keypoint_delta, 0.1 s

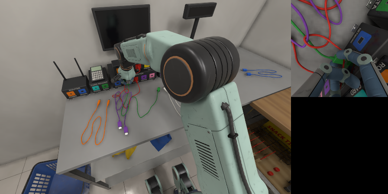R -113 449 544, -12 94 32, -31 -34 89, 23, tips 0 29 102, 13 -6 142, -15 -7 143. Base. Head -21 47. Camera 491, 0 73 68, 100 0 0

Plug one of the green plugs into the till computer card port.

R499499504494493518504503490t500500500i477503489m525504489 B500500500
